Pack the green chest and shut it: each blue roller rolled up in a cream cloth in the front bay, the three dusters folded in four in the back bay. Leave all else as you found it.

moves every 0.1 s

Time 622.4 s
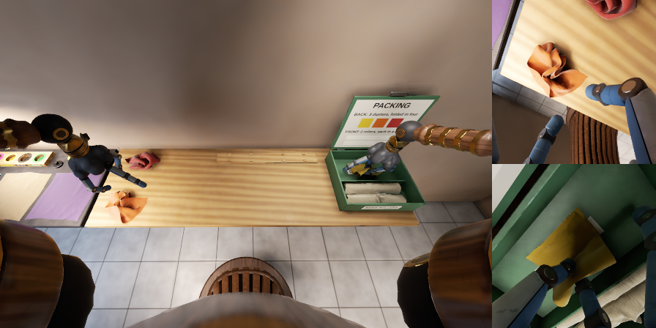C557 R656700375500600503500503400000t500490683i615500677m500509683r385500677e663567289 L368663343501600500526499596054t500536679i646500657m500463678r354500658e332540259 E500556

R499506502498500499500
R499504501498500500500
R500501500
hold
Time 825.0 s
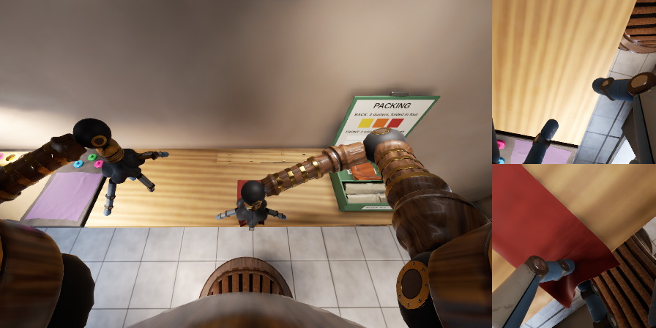C557 R507710316500600502499502400004t500488678i645500658m500512678r354500657e604606335 L398663338501600500586500449080t500550679i646500657m500451679r354500657e334593255 E500556

Rt500503501i501500499m500497501r501500500
Rt500498502m500504502r499500499
Rt500506497i500500501m500491495r500500499
Rt500516490i493500505m500478486r502500502
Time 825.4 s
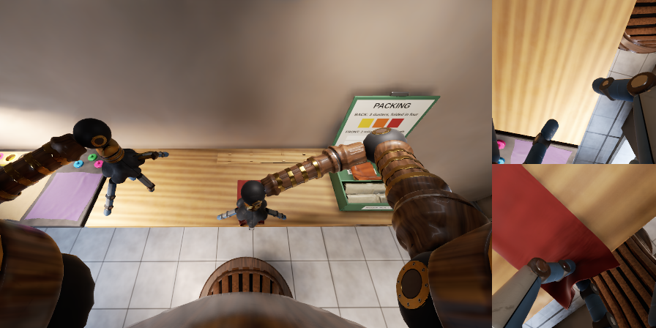C557 R507710316500600502499502400001t500490678i645500658m500510677r359500662e604606335 L398663338501600500586500449080t500550679i646500657m500451679r354500657e334593255 E500556

Rt500520487i492500506m500473481r505500504
Rt500519488i492500506r507500505
Ri492500506r507500505
Ri492500505r508500505
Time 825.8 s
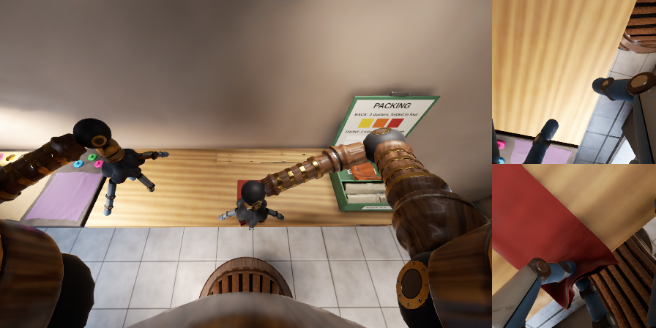C557 R507710316500600502499502400000t500491678i635500666m500510677r366500667e604606335 L398663338501600500586500449080t500550679i646500657m500451679r354500657e334593255 E500556

Ri492500505r508500505
Ri492500505r508500505
Ri493500504r508500504
Ri492500504r506500503
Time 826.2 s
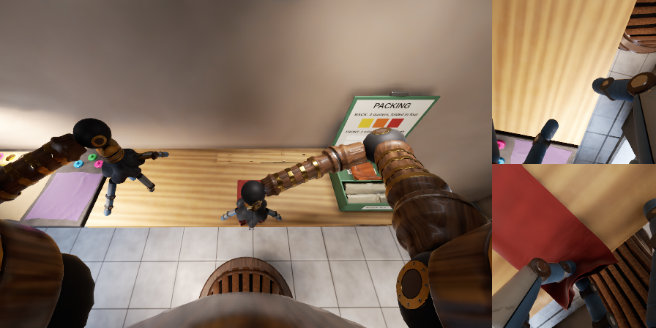C557 R507710316500600502499502400000t500491678i626500672m500510677r375500673e604606335 L398663338501600500586500449080t500550679i646500657m500451679r354500657e334593255 E500556

Ri492500504r505500502
Rr505500502
Ri496500503r505500502
Ri496500502r504500502
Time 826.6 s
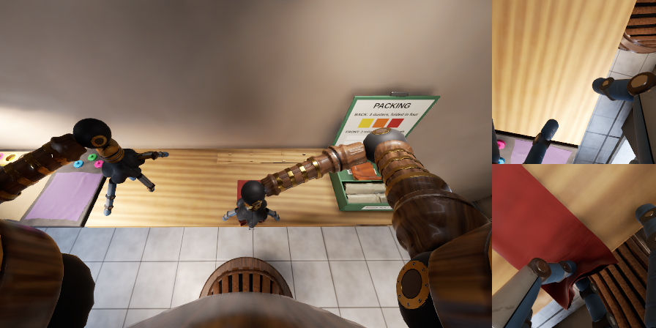C557 R507710316500600502499502400000t500491678i618500676m500510677r382500676e604606335 L398663338501600500586500449080t500550679i646500657m500451679r354500657e334593255 E500556

hold
Ri498500501
R501496500499500500500
R501493501498500500500
